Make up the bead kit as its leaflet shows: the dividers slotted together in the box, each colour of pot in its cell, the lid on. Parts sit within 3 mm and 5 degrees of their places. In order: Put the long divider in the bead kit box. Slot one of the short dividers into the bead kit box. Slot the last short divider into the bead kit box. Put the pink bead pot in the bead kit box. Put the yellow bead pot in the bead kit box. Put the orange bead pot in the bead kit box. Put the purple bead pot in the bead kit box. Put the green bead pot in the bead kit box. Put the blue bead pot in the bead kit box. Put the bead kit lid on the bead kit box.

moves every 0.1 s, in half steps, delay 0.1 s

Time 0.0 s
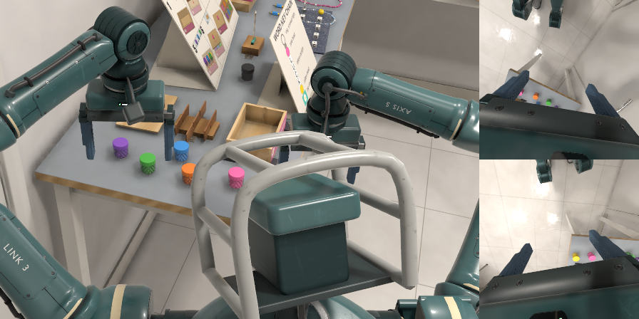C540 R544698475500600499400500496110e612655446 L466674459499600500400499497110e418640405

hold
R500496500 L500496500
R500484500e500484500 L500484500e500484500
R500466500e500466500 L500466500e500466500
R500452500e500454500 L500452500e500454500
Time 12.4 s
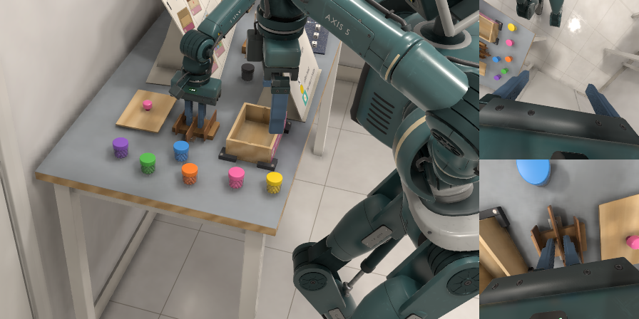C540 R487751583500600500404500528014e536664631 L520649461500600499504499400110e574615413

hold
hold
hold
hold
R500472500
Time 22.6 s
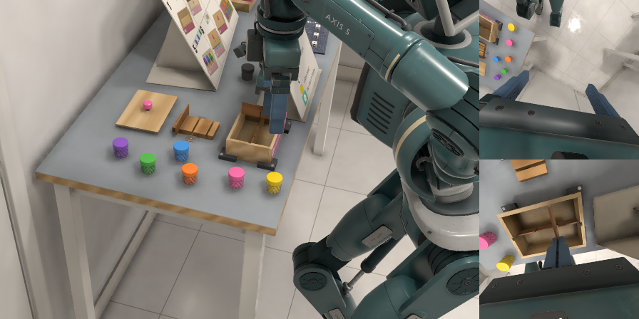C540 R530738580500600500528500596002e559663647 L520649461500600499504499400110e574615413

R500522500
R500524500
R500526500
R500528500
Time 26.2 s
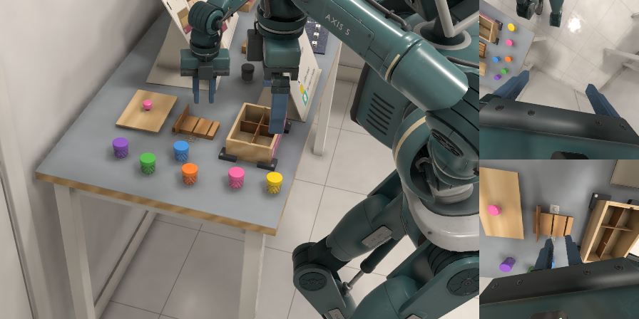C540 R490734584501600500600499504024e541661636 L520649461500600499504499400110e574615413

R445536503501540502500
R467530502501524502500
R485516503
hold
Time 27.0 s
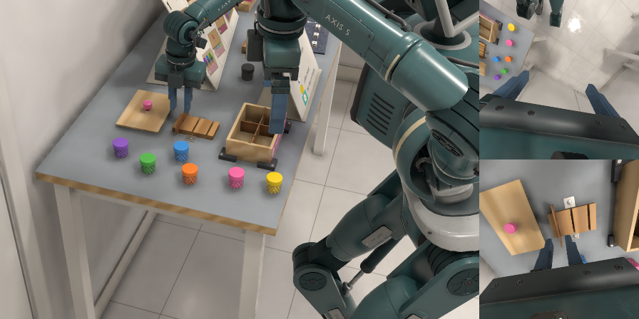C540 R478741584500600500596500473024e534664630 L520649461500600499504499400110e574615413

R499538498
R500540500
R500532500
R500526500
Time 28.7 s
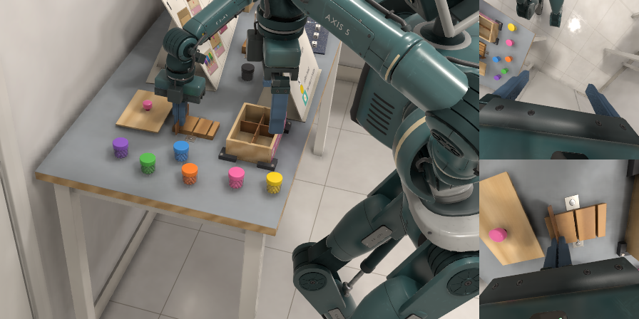C540 R478751584500600500596500473002e532668628 L520649461500600499504499400110e574615413

R506414498500476500500
R514414495500452500500
R533436491502436499500
R556472481502432499500
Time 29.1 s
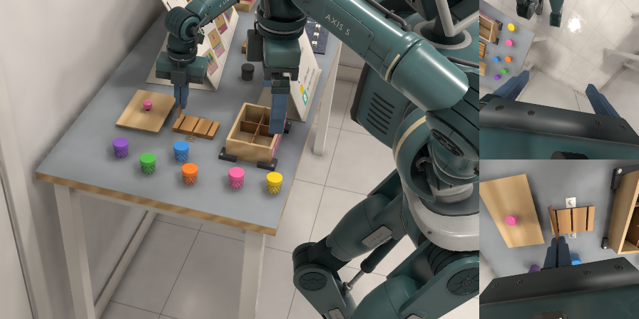C540 R479736583499600499599500490002e535661630 L520649461500600499504499400110e574615413

R578494475502430499500
R589498469500430500500
R593500468500430500500e528498524
R596500469500430500500e526492518
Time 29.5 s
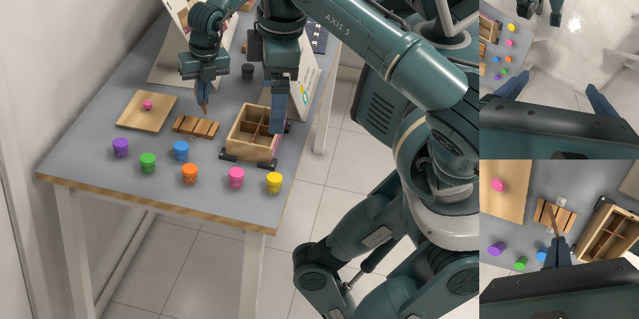C540 R494732579500600500592500539002e541660635 L520649461500600499504499400110e574615413

R596502469500430500500e521496515
R593502468502432499500
R581506472500434497500
R568512477499440498500
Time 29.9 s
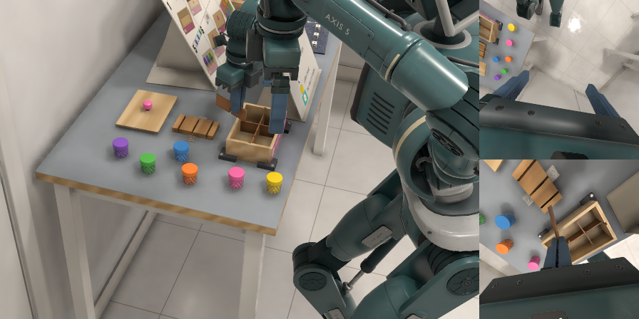C540 R514732572499600500561500579002e545660639 L520649461500600499504499400110e574615413

R554522482499452498500
R544530485500466500500
R524522489500482500500
hold
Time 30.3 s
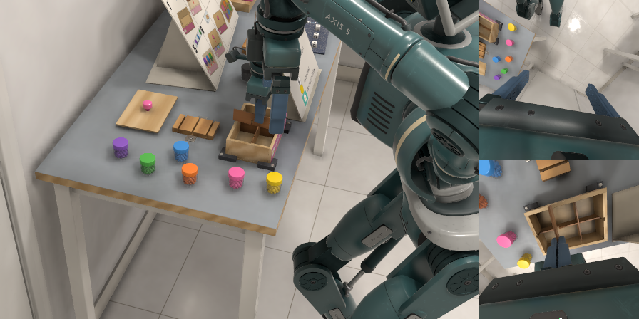C540 R526736569500600500530500595002e545662639 L520649461500600499504499400110e574615413

hold
hold
R500504503
R498508504
R500514503
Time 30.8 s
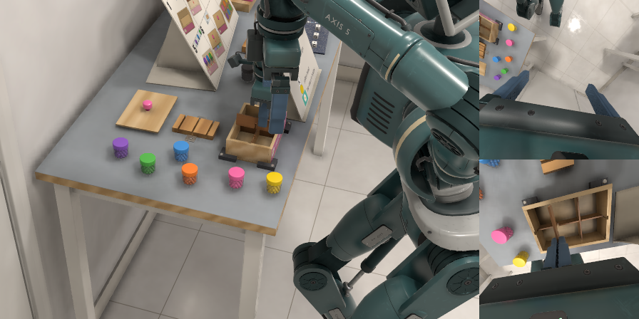C540 R527737568500600500527500596002e545662639 L520649461500600499504499400110e574615413

R500518500
R500522500
R500524500
R500526500e491504492
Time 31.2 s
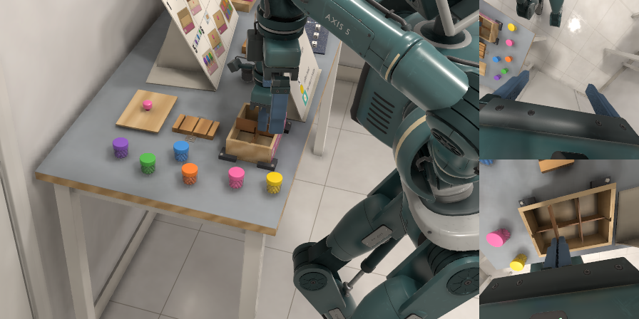C540 R527741568500600500527500596002e544664639 L520649461500600499504499400110e574615413

R500528500
R497526500
R500528500
R500528500
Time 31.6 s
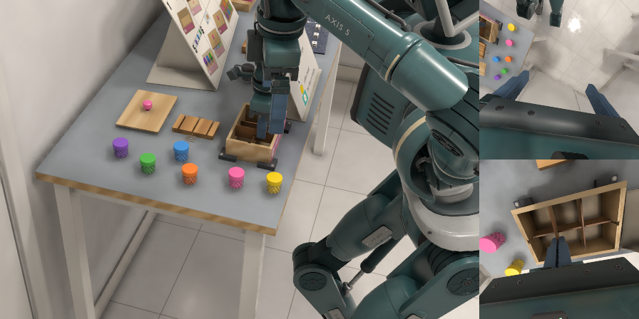C540 R527747568500600500527500596002e543666638 L520649461500600499504499400110e574615413

R500526500
R500516500
hold
hold
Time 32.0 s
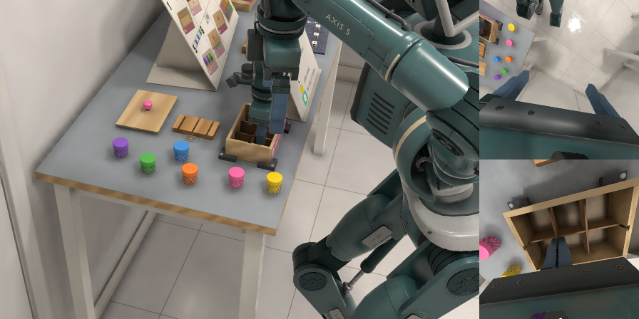C540 R527751568500600500527500596002e542668637 L520649461500600499504499400110e574615413

R501506502501500502510
hold
hold
R499502498500500500500
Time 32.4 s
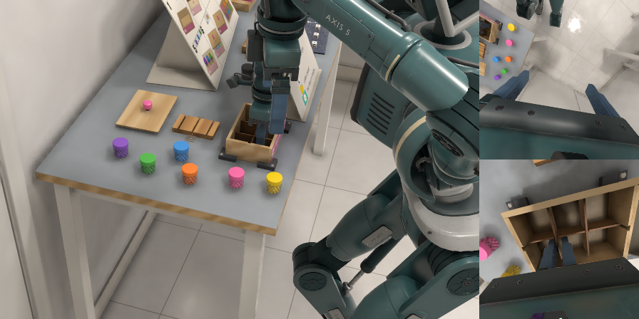C540 R527752569500600500527500596012e542668637 L520649461500600499504499400110e574615413

R499496498
R500480500
R500464500
R500454500
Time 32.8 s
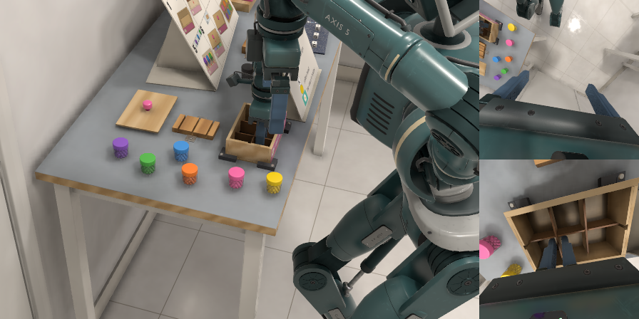C540 R527749568500600500527500596012e542668637 L520649461500600499504499400110e574615413

R498452497500498500500
R491452474500486500500
R479454448500472500500e455466456
R468470422500460500500
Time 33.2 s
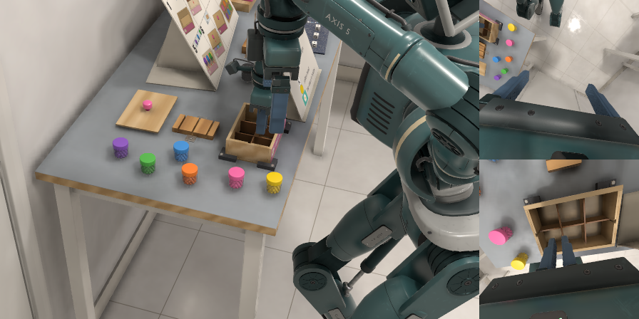C540 R526739565500600500521500598012e542664637 L520649461500600499504499400110e574615413

R461488407500456500538
R462500401500454500500
R464502407500458500500
R469506424500468500500
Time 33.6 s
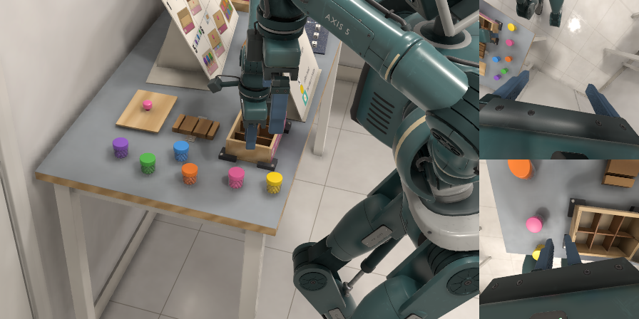C540 R518737546500600500489500599027e527660620 L520649461500600499504499400110e574615413

R477508442500482500500e470500443
R486508468498492501500
R494502489
hold
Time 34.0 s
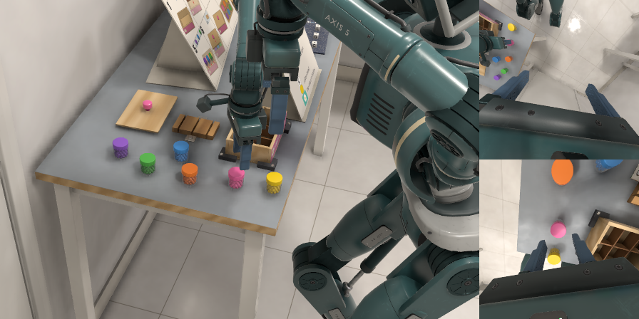C540 R514738536500600500477500597050e520660607 L520649461500600499504499400110e574615413

hold
R500518500
R501536502
R501542502
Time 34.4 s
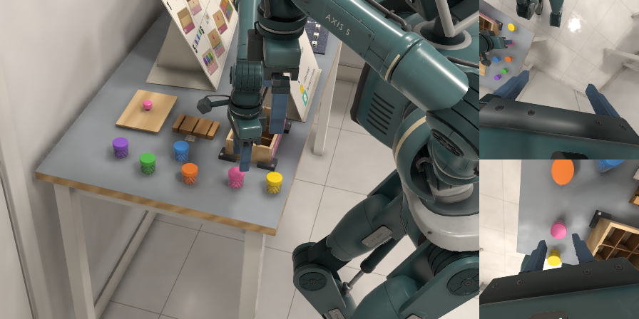C540 R514740536500600500477500597050e520661608 L520649461500600499504499400110e574615413

R500534500
R500526500
R501520502
R500512500
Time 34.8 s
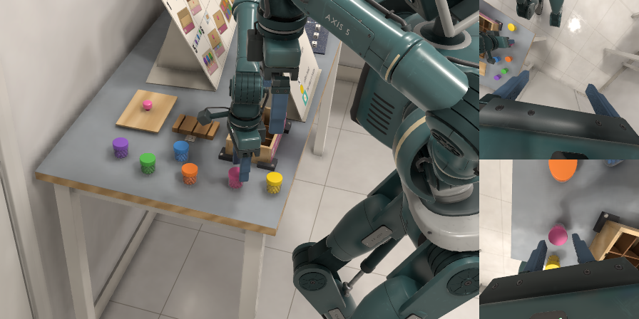C540 R514747536500600500477500597050e520665607 L520649461500600499504499400110e574615413

hold
hold
R500500500500500500460
R500500500500500500460
R500500500500500500460
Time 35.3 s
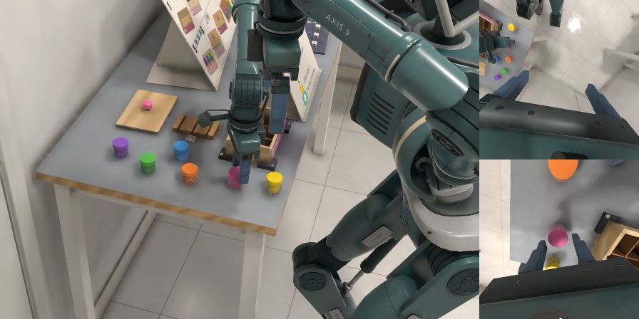C540 R514748536500600500477500597048e519666606 L520649461500600499504499400110e574615413

R500500500500500500461
hold
hold
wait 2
R500480500
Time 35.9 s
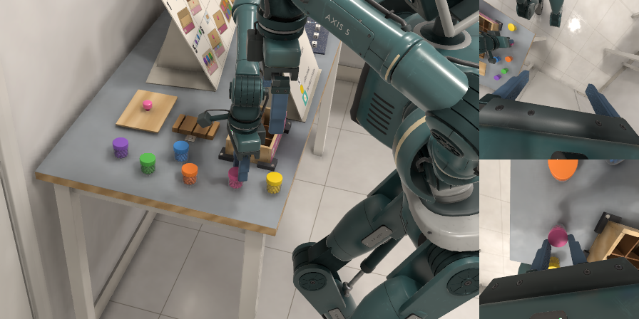C540 R514748536500600500477500597034e519666606 L520649461500600499504499400110e574615413

R501456502500498500500
R501428504500492500500
R502418516502486499500
R505436551502480499500
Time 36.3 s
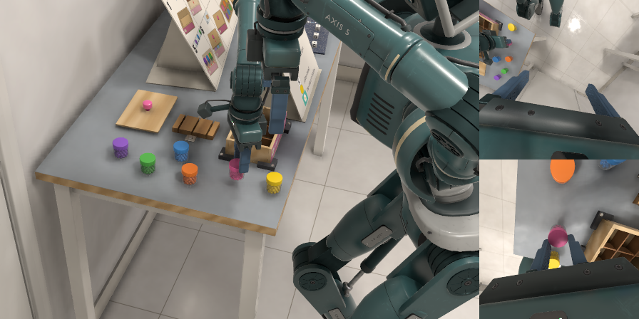C540 R514740536500600500475500597034e521662608 L520649461500600499504499400110e574615413

R508468588500478500500e553480585
R512492611500476500500
R512502608500478500500
R511510589502484499500
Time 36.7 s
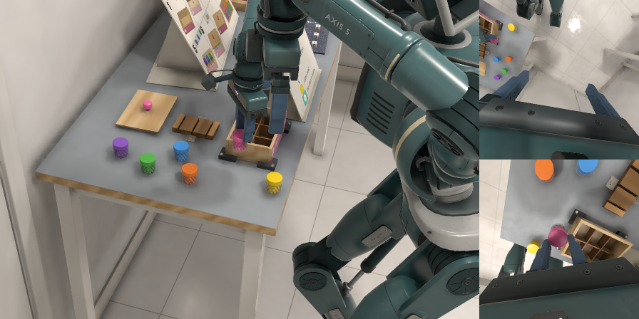C540 R516731552500600499461501592034e531657624 L520649461500600499504499400110e574615413

R506514565503490500500
R503512535
hold
hold
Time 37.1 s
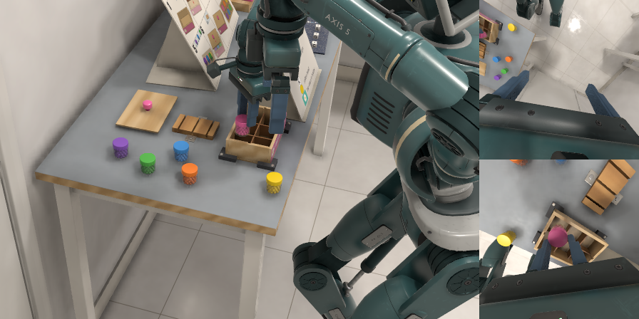C540 R517733566500600500453500588034e541660635 L520649461500600499504499400110e574615413

hold
hold
R498518501
R498536501
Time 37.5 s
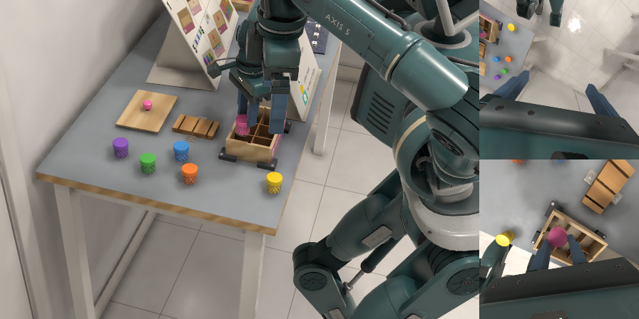C540 R517733566500600500453500588034e541660635 L520649461500600499504499400110e574615413

R500546500
R500540500
R500536500e492512493
R500530500e494506495
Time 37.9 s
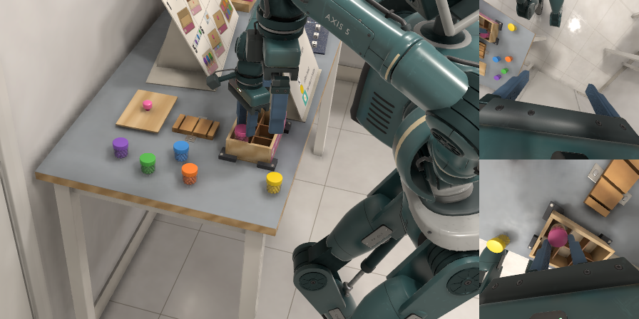C540 R517741566500600500453500588034e539664635 L520649461500600499504499400110e574615413

R500522500
R500514500
R500508500
hold
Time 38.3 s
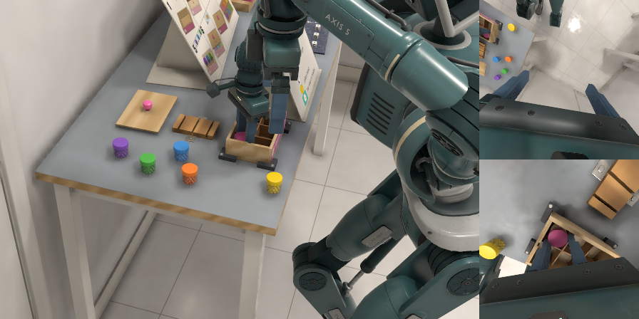C540 R517746566500600500453500588034e538665634 L520649461500600499504499400110e574615413

hold
R500500500499500498510
R500500500499500498504
R500500500500500500500
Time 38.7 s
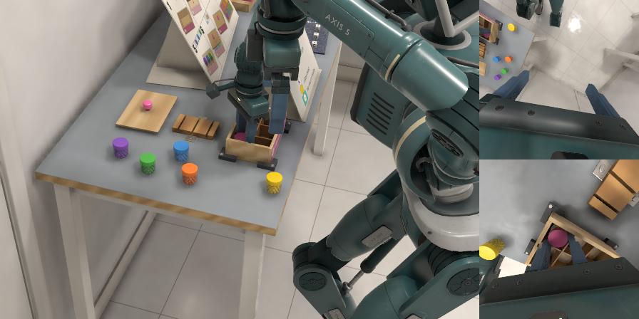C540 R517747566500600500453500588039e538665634 L520649461500600499504499400110e574615413

hold
R500498500
R500480500
R502462496
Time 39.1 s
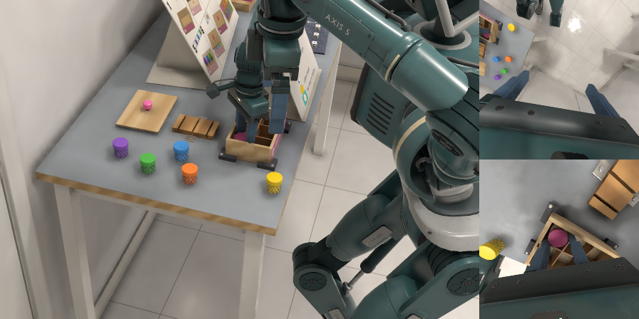C540 R517746566500600500453500588038e538665634 L520649461500600499504499400110e574615413

R514450472500510500500
R529452444500520500500
R543470416500524500500
R550490403500526500513e432486418
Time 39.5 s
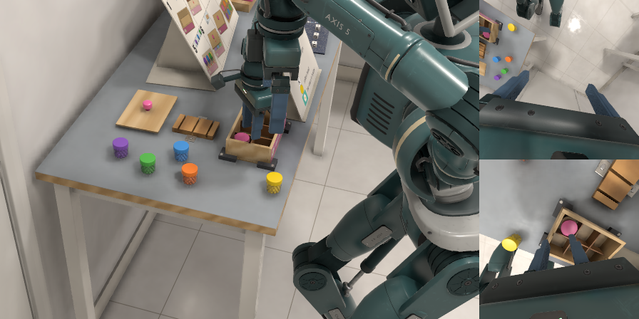C540 R521737559500600500461500592038e536662631 L520649461500600499504499400110e574615413

R554502398499528498500e430490402
R551502400499528498500
R542506419499520498500
R532508442499512498500
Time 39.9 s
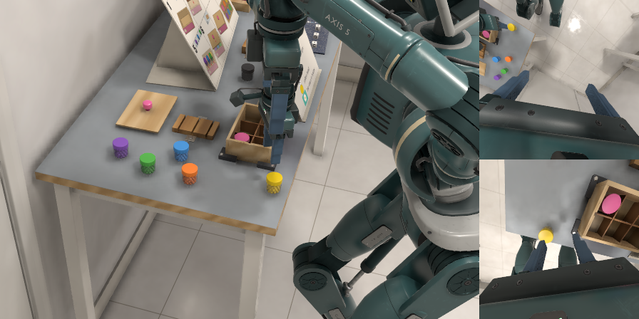C540 R532737538500600500479500598051e523660612 L520649461500600499504499400110e574615413

R516506468
hold
hold
hold
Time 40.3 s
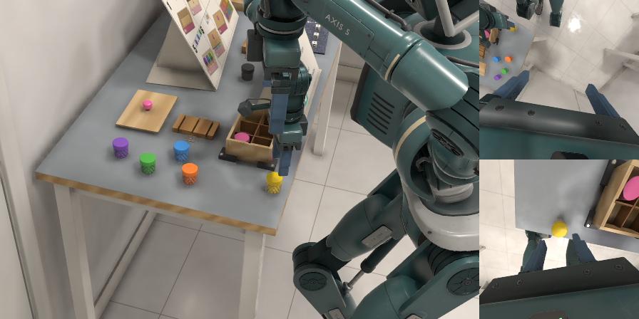C540 R535738532500600500483500598051e518661603 L520649461500600499504499400110e574615413

hold
R500520503
R501536504
R501540504
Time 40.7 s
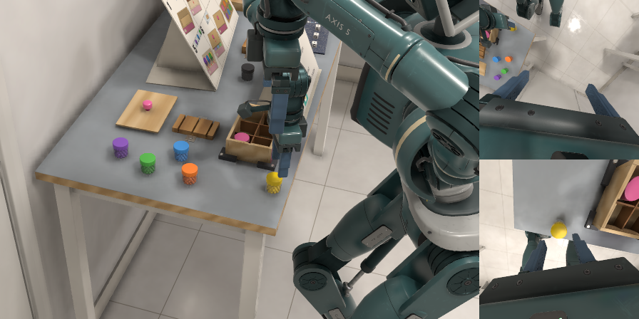C540 R535740533501600500483500598051e518662603 L520649461500600499504499400110e574615413

R501534502
R500528500
R500520500
R500512500
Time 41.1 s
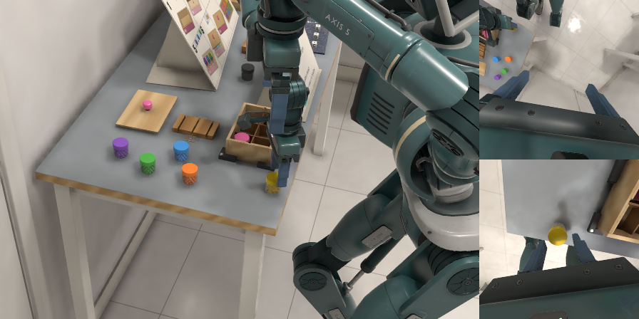C540 R535747533501600500483500598051e518667602 L520649461500600499504499400110e574615413

hold
hold
R500500500501500502460
R500500500501500502460
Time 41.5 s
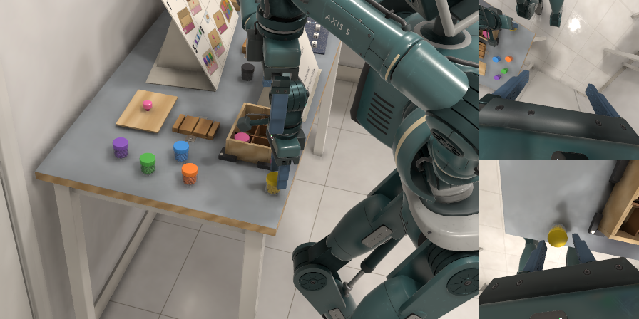C540 R535748533500600500483500598051e518668602 L520649461500600499504499400110e574615413

R500500500500500500460
R500498500500500500460
hold
hold
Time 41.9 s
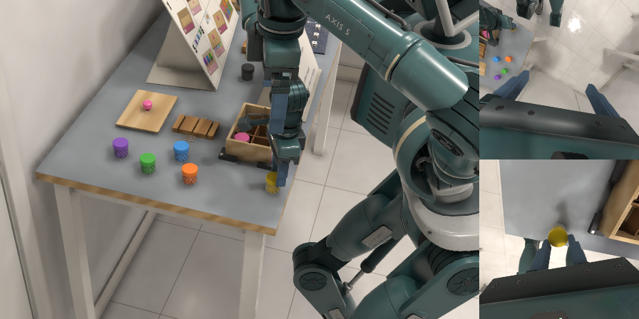C540 R535748533500600500482500598034e517668602 L520649461500600499504499400110e574615413

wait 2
R500482500
R500460500500504500500e504468505
R498434501500522500500
R498422507499544498500
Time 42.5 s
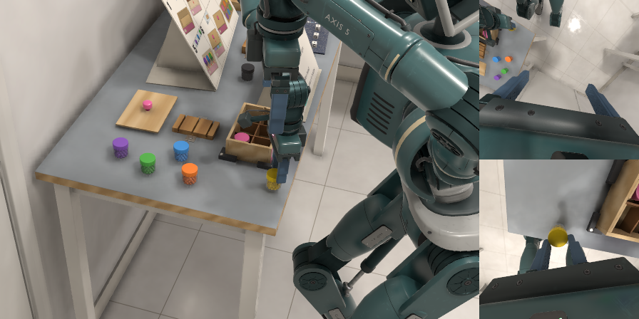C540 R535744533500600500483500599034e518665602 L520649461500600499504499400110e574615413

R489438526499556498500
R477464547500560500500
R467486567500562500500
R460496581500564500500e552498584
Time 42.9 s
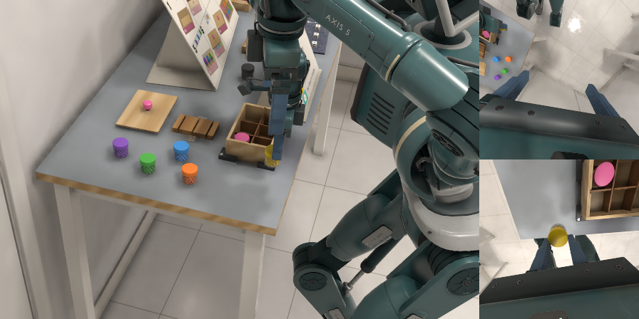C540 R533732538500600500520500598034e522658610 L520649461500600499504499400110e574615413

R458500588500564500500e559500583
R458500585500564500500
R462500580500564500500
R467500574500560500500
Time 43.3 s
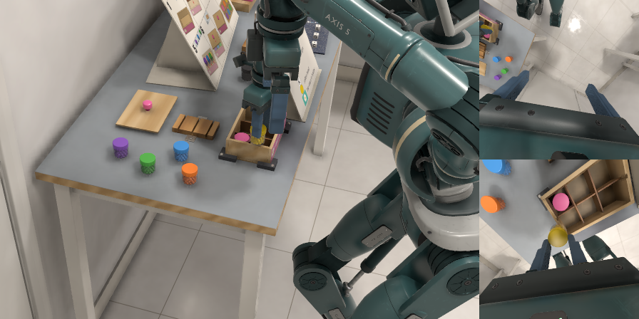C540 R524731555500600499562500579034e534659628 L520649461500600499504499400110e574615413

R475500573502548499500
R484500579502534499500
R503502585501516502500
R520504587501506502500
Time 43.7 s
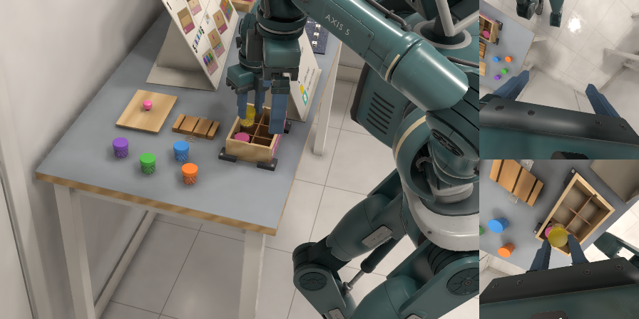C540 R519731571500600500585500552034e546661640 L520649461500600499504499400110e574615413

R526508573
R521512552
R510510527
hold
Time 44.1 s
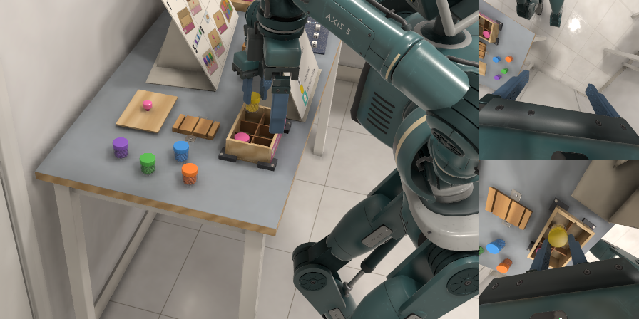C540 R523732586500600500587501550034e562666649 L520649461500600499504499400110e574615413

hold
hold
R500520497
R499538496500498500500e485498493
